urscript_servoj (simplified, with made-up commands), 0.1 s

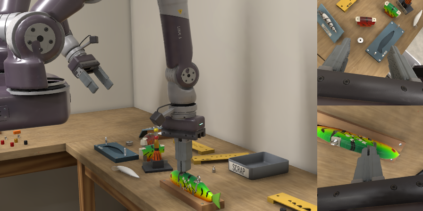R joints 1 45 14 114 0 7 -33, 396 -193 72, 0 0 -100, -53 85 0, 2. L joints 53 29 26 102 55 55 26, 370 353 200, 41 -57 -71, -82 -58 -1, 71. Torso joints 853. Base. Camera -142 -1259 446, 40 90 -18, 91 -41 -3
right: servoj([0.0152, 0.7816, 0.2505, 1.9877, -0.0001, 0.1172, -0.5784])
right: rq_move(250)
left: servoj([0.9307, 0.5065, 0.4621, 1.7822, 0.9655, 0.9588, 0.4481])
left: rq_move(62)
set_torso([0.853])
set_base([0.000, 0.000, 0.0000])

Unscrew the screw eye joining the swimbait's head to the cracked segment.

right: servoj([0.0160, 0.7777, 0.2558, 1.9840, 0.0047, 0.1204, -1.0639])
right: rq_move(255)
